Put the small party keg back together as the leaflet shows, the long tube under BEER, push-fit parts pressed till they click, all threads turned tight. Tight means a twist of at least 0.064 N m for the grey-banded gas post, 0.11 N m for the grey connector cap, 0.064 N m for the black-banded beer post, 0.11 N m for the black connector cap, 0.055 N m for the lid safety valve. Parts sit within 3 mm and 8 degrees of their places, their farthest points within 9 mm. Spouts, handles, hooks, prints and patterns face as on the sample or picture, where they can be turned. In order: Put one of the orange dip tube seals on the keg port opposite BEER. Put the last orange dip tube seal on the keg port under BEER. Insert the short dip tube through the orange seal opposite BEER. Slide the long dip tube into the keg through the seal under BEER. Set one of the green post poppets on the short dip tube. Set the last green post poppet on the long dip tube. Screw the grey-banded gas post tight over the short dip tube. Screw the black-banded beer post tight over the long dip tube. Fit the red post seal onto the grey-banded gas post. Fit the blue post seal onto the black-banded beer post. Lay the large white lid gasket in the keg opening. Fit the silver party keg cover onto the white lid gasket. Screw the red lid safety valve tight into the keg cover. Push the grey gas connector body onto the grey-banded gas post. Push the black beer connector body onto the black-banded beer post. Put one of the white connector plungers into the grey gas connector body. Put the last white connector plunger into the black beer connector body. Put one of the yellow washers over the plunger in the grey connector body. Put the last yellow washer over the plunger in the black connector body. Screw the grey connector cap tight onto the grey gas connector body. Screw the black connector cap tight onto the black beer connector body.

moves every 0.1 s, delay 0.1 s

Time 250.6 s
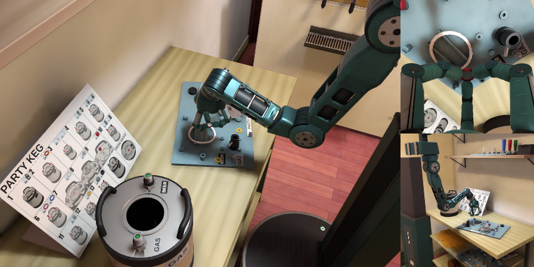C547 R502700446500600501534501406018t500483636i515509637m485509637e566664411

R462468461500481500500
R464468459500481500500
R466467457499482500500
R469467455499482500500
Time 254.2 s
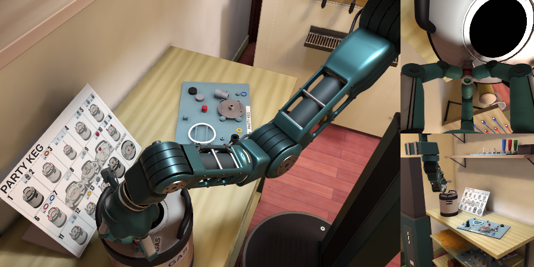C547 R470663330500600500599500511018t500483636i515509636m485509636e536635365

R500507500
R500510500
R500513500
R500516500500500499500
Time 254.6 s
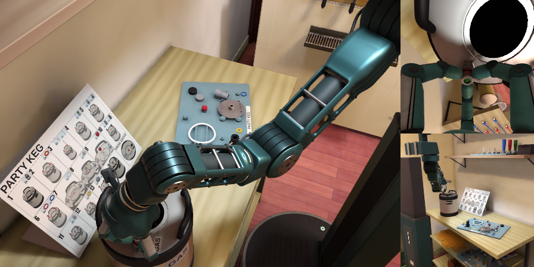C547 R470664330499600499599501510019t500483635i515509636m485509636e536635366

R500518500
R500521500
R499522500
R499522500
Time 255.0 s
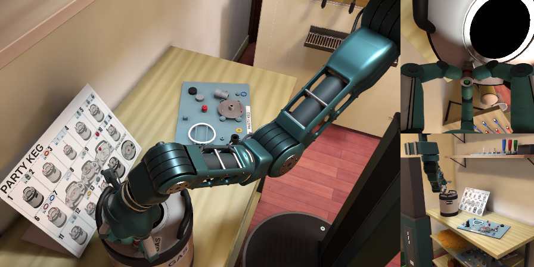C547 R470665330498600498599503510019t500482634i516509634m485509634e537636366

R499522500
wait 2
R499517500
R499512500
R499508500
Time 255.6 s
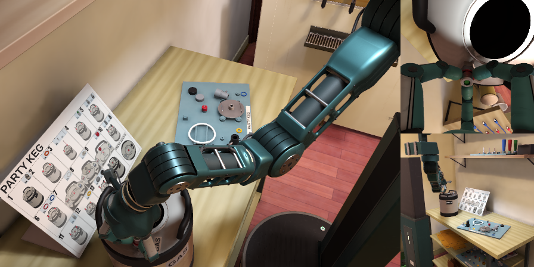C547 R470665330498600499599502510019t500482634i516509634m485509634e536636366

R500503500
R500499500
R500496500
R500495500
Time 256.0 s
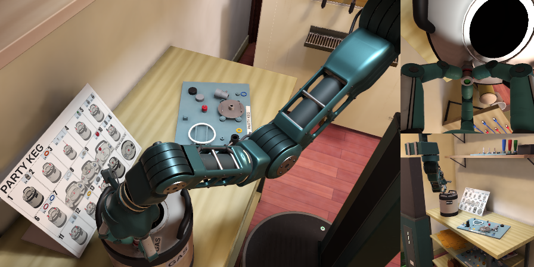C547 R470664330500600500599500510018t500483636i515509636m485509636e536635366

hold
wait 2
Rt500503498i495497497m505497497
Rt500500499i500500499m500500499
Rt500499500i501501500m499501500
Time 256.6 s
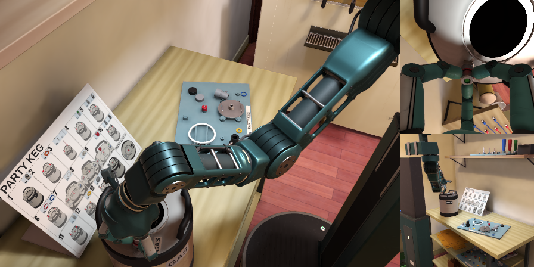C547 R470663330500600500599500510018t500483636i515509637m485509637e536635365

Rt500497501i502501500m498501500
Rt500497500i503502500m497502500
Rt500492500i506504500m493504500
Rt500488500i510506500m490506500
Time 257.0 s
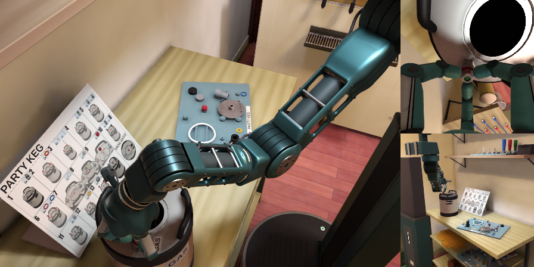C547 R470663330500600499599500510024t500480636i517510637m483510637e536635365

Ri509505500m491505500
hold
Rt500498500
hold
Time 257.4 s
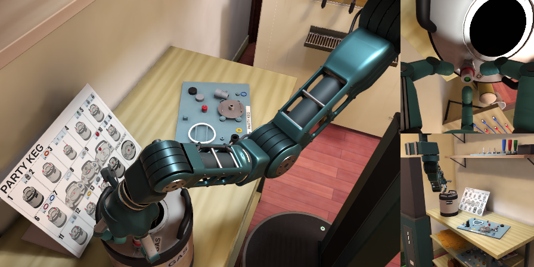C547 R470663330500600500599500510045t500469636i527515637m473515637e536635365

hold
R499494502
R497484506500502500500
R492479517500506500500
R487483533500512500500
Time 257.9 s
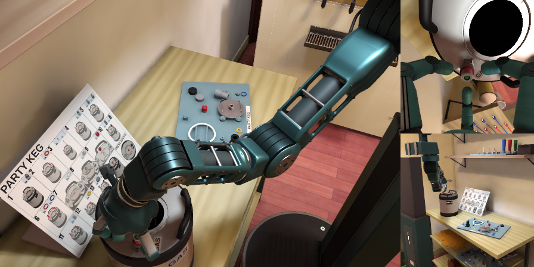C547 R469659331500600500600500509047t500468636i527516637m473516637e534633366

R482489547500516500500
R480495557500519500500
R481499561500521500500
R484503562500521500500
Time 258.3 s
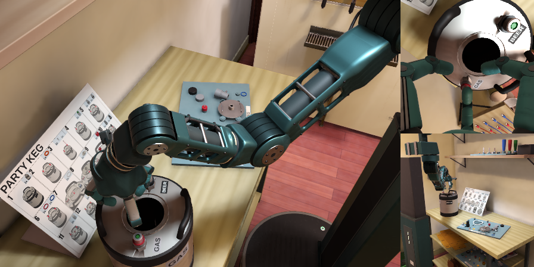C547 R461655351500600499599500485047t500468636i527516637m473516637e529633375

R488507561500521500500
R491511561501521500500
R493514561501521500500
R496517561501521500500
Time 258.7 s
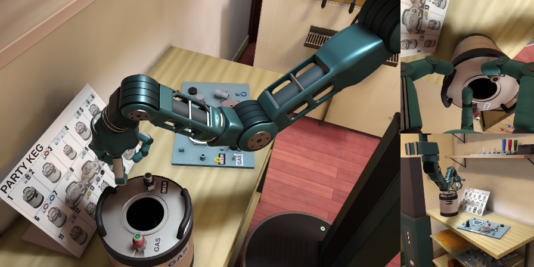C547 R456658376500600499590500457047t500468636i527516637m473516637e526635386

R499518561500520500500
R501518560500520500500
R504518560500521500500
R507518560501521500500
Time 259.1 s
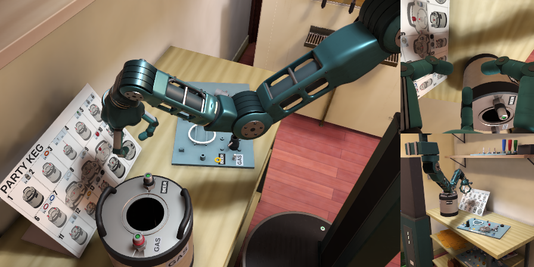C547 R455665401500600499574500432047t500468636i527516637m473516637e527638398

R510518560501521500500
R513518559501521500500
R516518558500521500500
R518518557500521499500
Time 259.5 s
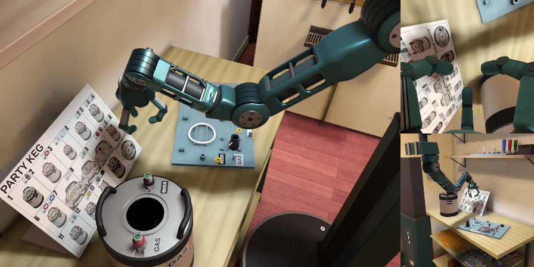C547 R459673425499600500550500414047t500468636i527516637m473516637e530641408

R520517557500521500500
R523517556501521500500
R527518554501521500500
R529518553500521499500
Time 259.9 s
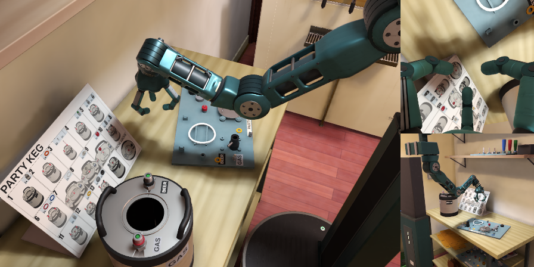C547 R468680449499600499522499403047t500468636i527516637m473516637e534643419

R531518552500522500500
R533518550500522500500
R536518548501522500500
R538518546501522499500
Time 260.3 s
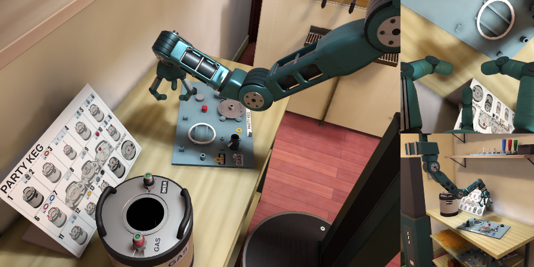C547 R480688470499600499491499400047t500468636i527516637m473516637e539645428

R541518545500522499500
R543518543500522500500
R545518540501522500500
R546518538501522499500
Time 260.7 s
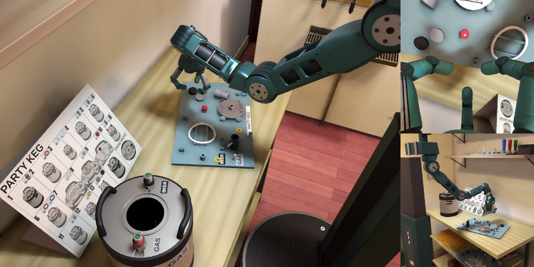C547 R497695489499600499461499408047t500468636i527516637m473516637e546646437

R548518536500522499500
R549517534500522500500
R552518531500522500500
R554518528500523500500
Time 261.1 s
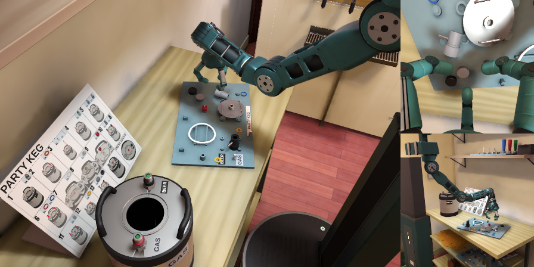C547 R517703503499600499434499425047t500468636i527516637m473516637e553647445

R552518524500522499500
R548518520501520499500
R537520515501515499500
R522524508500509500500
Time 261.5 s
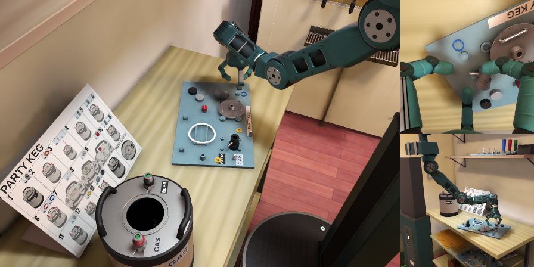C547 R537710513500600499415499448047t500468636i527516637m473516637e560647450

R508520503
hold
hold
hold
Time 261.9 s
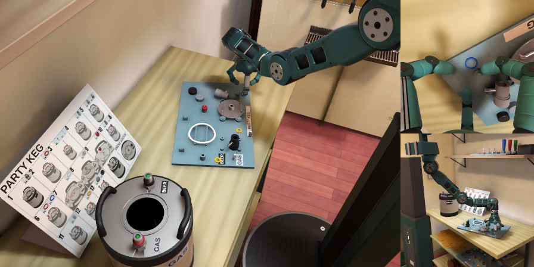C547 R541717515499600499412499452047t500468636i527516637m473516637e561646452

R500500499
R500505499501502499500
R501514500501505499500
R501519500501506499500
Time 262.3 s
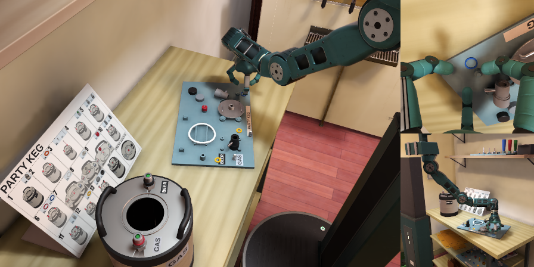C547 R541718514500600500411500453047t500468636i527516637m473516637e560645453

R500517500
R500512499500502500500
hold
hold
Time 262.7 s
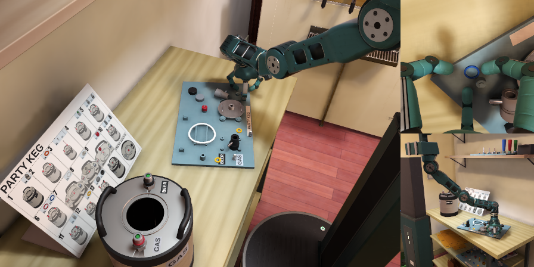C547 R541724514500600500409501458046t500468636i527516636m473516636e558642455

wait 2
Rt500502500i498499500m502499500
Rt500504500i496498500m504498500
hold
Rt500505500i496498500m504498500
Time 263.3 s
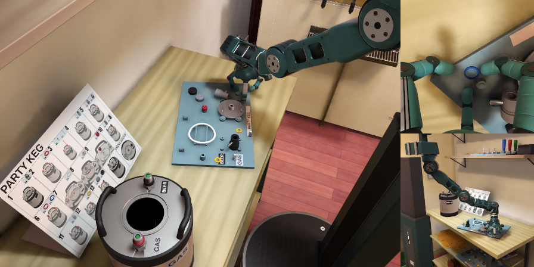C547 R541724514500600500409500458041t500471636i525514636m475514636e558642455

Rt500504500i496498500m504498500
Rt500504500i496498500m504498500
Rt500503500i496498500m504498500
Rt500503500i496498500m504498500
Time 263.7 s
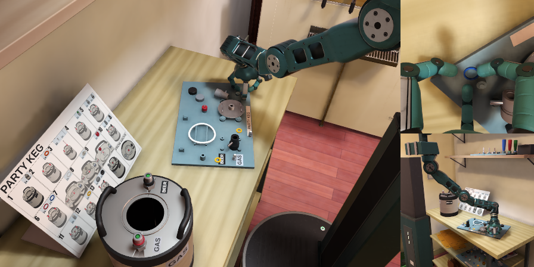C547 R541724514500600500409501458031t500476636i520512636m480512636e558642455

Rt500503500i496498500m504498500
Rt500503500i496498500m504498500
Rt500504500i496498500m504498500
Rt500504500i496498500m504498500
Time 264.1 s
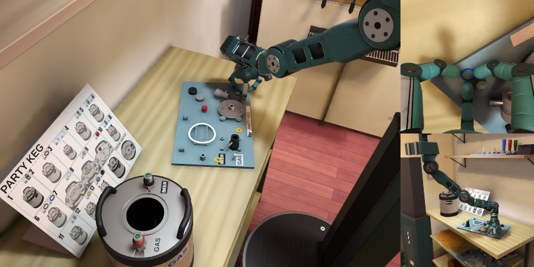C547 R541724514500600500409501458022t500480636i516509636m484509636e558642455

Rt500504500i500500501m500500501
Rt500504500m499500500
Rt500502500
Rt500501499i496498498m504498498
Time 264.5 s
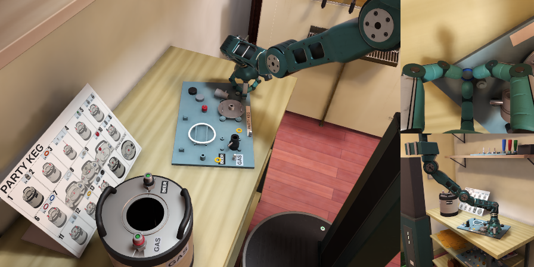C547 R541724514500600500409501458019t500484637i516509637m484509637e558642455

R500501500t500501498i494497496m506497497
hold
hold
R496489498500498500500
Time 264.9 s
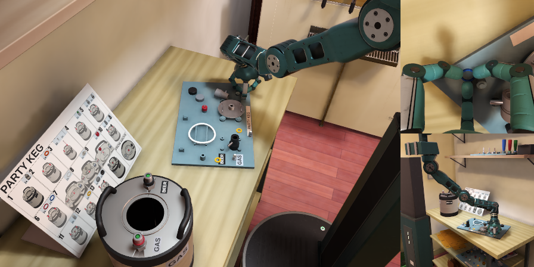C547 R541724514500600500409500458018t500484636i516509637m484509637e558642455

R489477495500495500500
R476470489500489500500
R463469482500483500500t500502499
R453471476500478500500
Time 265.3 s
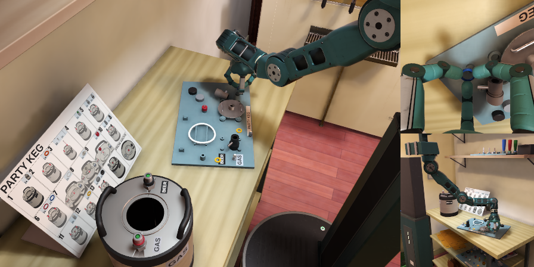C547 R532713510500600501416500446018t500483636i515509637m485509637e557647448

R449474471500475500500i495497497
R449476467500474500500
R450477464499474500500
R451477462499475500500
